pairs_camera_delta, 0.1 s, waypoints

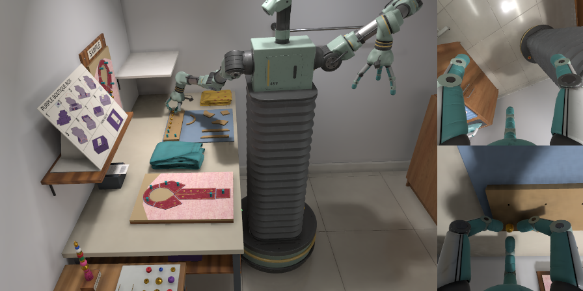R -293 -226 2273, -29 80 53, -50 34 -80, 27, tips 0 -22 133, 19 11 132, -18 10 132. L 628 -244 1393, 5 83 55, -100 5 2, 142, tips 0 82 147, 71 -41 147, -71 -41 147. Base. Camera 1073, -5 -84 -55

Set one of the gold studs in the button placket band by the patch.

R: position x=-5 y=+10 z=+7 rotation rx=+0.1 ry=+1.9 rz=-2.9 grip=-9 thumb thumb_x=+0 thumb_y=+5 thumb_z=+0 index index_x=-6 index_y=-4 index_z=+0 middle middle_x=+4 middle_y=-2 middle_z=+0 | L: position x=-1 y=+0 z=-1 | base forward=+0 left=+0 turn_left=+0.0
